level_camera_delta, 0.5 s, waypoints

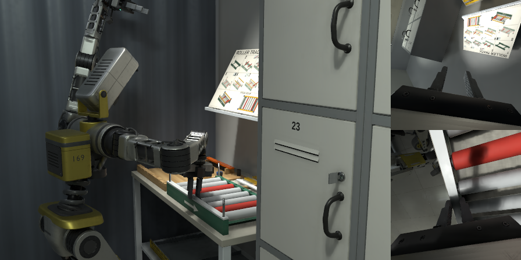R -10 488 1508, -9 99 -5, 90 10 43, 20. L -216 -207 1846, 87 28 -40, 38 13 92, 41. Camera 551, 0 16 99, 100 1 0

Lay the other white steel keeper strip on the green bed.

R500494500500500500510 L500500500500500500500
